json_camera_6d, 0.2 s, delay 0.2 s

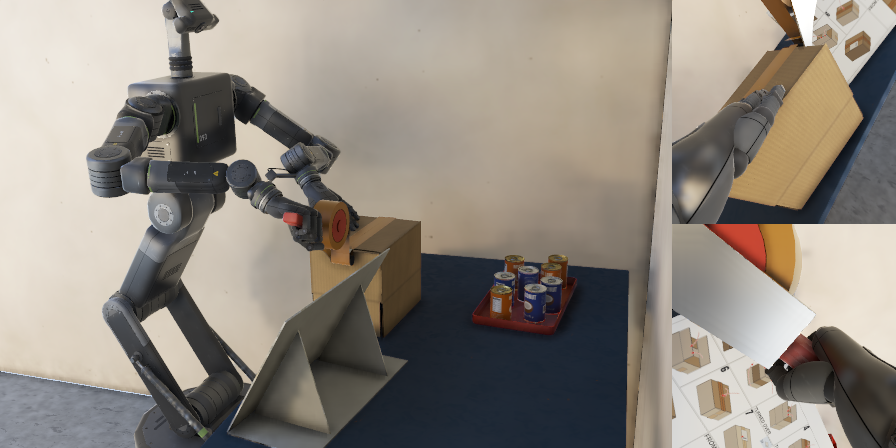R -50 65 1650, 23 96 -18, 95 -26 -19, 0, tips 38 65 102, 20 41 66, 5 40 65, -10 36 62, -23 34 59. L -28 25 2066, 14 97 18, -59 -7 81, 29, tips 55 -104 74, 27 -143 97, 0 -153 102, -18 -144 99, -40 -122 85. Base. Camera 1592, -4 -95 -30
{"right": {"position": [-0.050, 0.065, 1.650], "rotation": [0.226, 0.132, 0.965, 0.948, -0.260, -0.186], "gripper": 0.000, "thumb": [0.038, 0.065, 0.102], "index": [0.020, 0.041, 0.066], "middle": [0.005, 0.040, 0.065], "ring": [-0.010, 0.036, 0.062], "little": [-0.023, 0.034, 0.059]}, "left": {"position": [-0.028, 0.025, 2.066], "rotation": [-0.799, 0.215, -0.562, -0.586, -0.065, 0.808], "gripper": 0.029, "thumb": [0.055, -0.104, 0.074], "index": [0.027, -0.143, 0.097], "middle": [0.000, -0.153, 0.102], "ring": [-0.018, -0.144, 0.099], "little": [-0.040, -0.122, 0.085]}, "base": [0.000, 0.000, 0.000]}

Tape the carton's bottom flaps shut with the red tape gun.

{"right": {"position": [-0.046, 0.077, 1.662], "rotation": [0.226, 0.111, 0.968, 0.946, -0.262, -0.191], "gripper": 0.000, "thumb": [0.034, 0.073, 0.097], "index": [0.021, 0.045, 0.054], "middle": [0.006, 0.047, 0.057], "ring": [-0.010, 0.041, 0.050], "little": [-0.022, 0.039, 0.044]}, "left": {"position": [-0.031, 0.033, 2.069], "rotation": [-0.803, 0.208, -0.558, -0.587, -0.115, 0.802], "gripper": 0.014, "thumb": [0.055, -0.104, 0.074], "index": [0.027, -0.143, 0.097], "middle": [0.004, -0.140, 0.115], "ring": [-0.018, -0.148, 0.093], "little": [-0.040, -0.122, 0.085]}, "base": [0.000, 0.000, 0.000]}
